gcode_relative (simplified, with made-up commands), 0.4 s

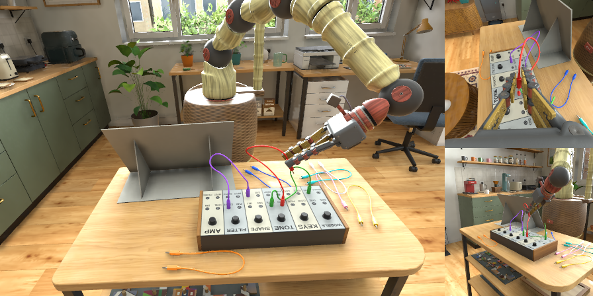R 635 186 219, -16 -76 -63, -98 20 1, 11. Base. Camera 1210 -8 576, -88 1 -48, 3 100 -4

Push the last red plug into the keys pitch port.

G91 G1 X-1.2 Y11.5 Z-65.7 A-1.4 B0.3 C8.8 S7.3
